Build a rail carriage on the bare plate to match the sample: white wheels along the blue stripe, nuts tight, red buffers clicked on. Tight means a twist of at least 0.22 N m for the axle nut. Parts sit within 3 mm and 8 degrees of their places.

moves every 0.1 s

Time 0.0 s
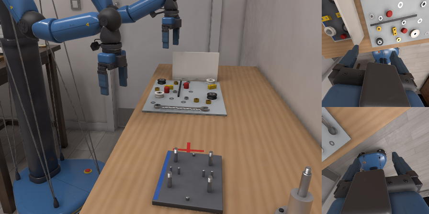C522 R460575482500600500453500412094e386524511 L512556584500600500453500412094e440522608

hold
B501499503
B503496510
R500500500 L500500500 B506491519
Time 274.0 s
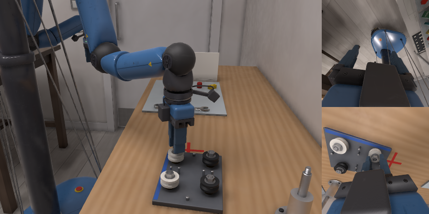C522 R511590409500600500459500591026e458544468 L410584613500600500559500419094e356544558

R499499499500442500500
R499500499500443500500
R499500499500443500500
R500500500500442500500
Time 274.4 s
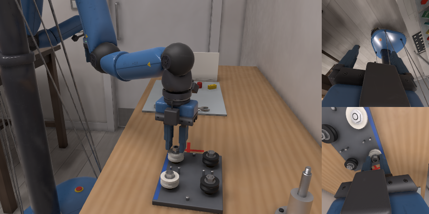C522 R511590409500600500407500536026e458544468 L410584613500600500559500419094e356544558

R500499500500442500500
R500499500500442500500
R500500500500443500500
R500500500500443500500
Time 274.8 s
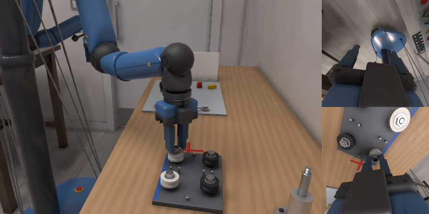C522 R511590409500600500420500440026e458544468 L410584613500600500559500419094e356544558

R500500500500442500500
R500500500500443500500
R500500500500443500500
R500499500500442500500
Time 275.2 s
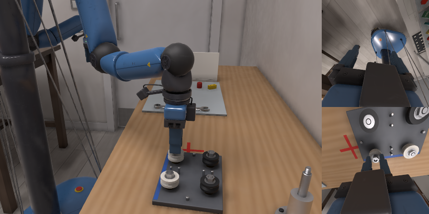C522 R511590409500600500496500400026e458544468 L410584613500600500559500419094e356544558

R500499500500442500500
R500500500499443500500
R500500500499443500500
R500500500500443500500
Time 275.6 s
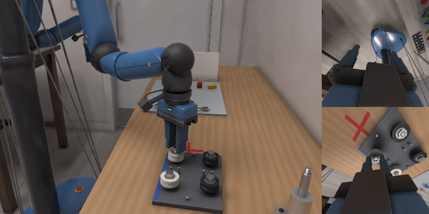C522 R511590409500600500567500426026e458544468 L410584613500600500559500419094e356544558

R500500500500448500500
R499500500500457500474
R500499500500475500500
R500499500
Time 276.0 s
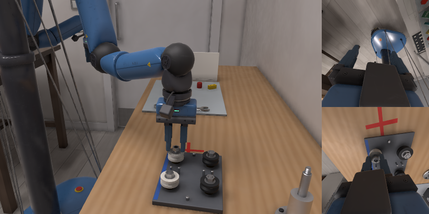C522 R511590409500600500600500490026e458544468 L410584613500600500559500419094e356544558

hold
hold
hold
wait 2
R499500500500525500500
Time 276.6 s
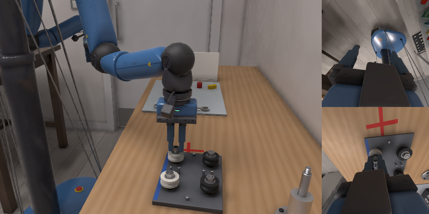C522 R511590409500600500600500491016e458544468 L410584613500600500559500419094e356544558

R499500500500549500500
R499500500500557500500
R499500501500557500500
R499500501500557500500
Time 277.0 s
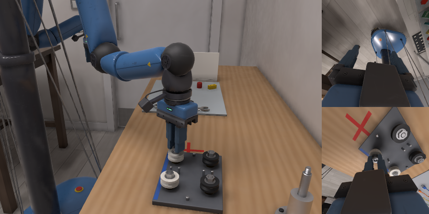C522 R511590409500600500561500421016e458544468 L410584613500600500559500419094e356544558

R499500501500558500500
R499500500500558500500
R499500501501557500500
R499500501501557500500
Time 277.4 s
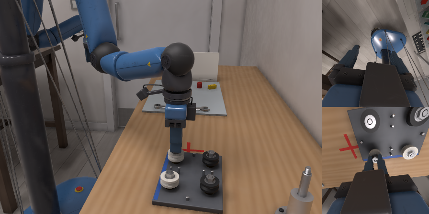C522 R511590409500600500477500403016e458544468 L410584613500600500559500419094e356544558

R499500501501558500500
R499500501501558500500
R499500501501557500500
R499500501501557500500
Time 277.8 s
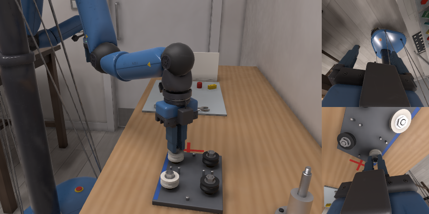C522 R511590409500600500410500457016e458544468 L410584613500600500559500419094e356544558

R499500501501558500500
R499500501500558500500
R499500501500557500500
R499500501501557500500
